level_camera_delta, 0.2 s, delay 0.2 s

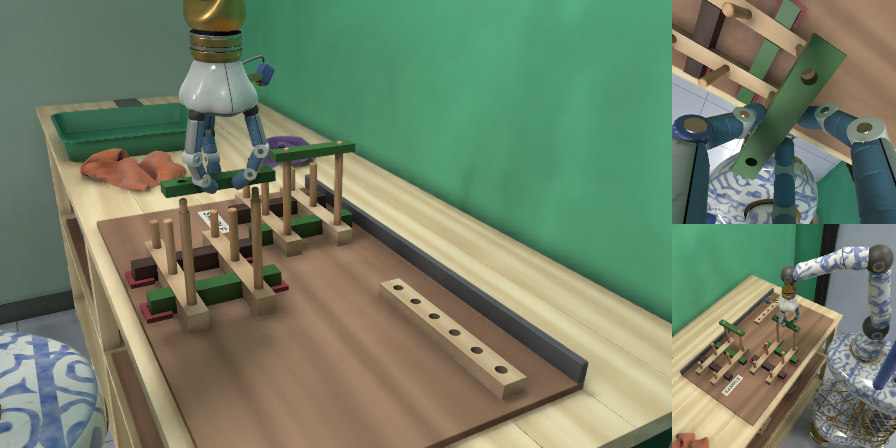R -139 257 730, -3 100 5, 49 5 -87, 28, tips 0 -26 147, 17 11 146, -17 10 146. Base. Camera 472, 1 40 92, 100 -2 0

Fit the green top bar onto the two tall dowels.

R500507500500500500485t500512495i499492498m502491498 B500500500
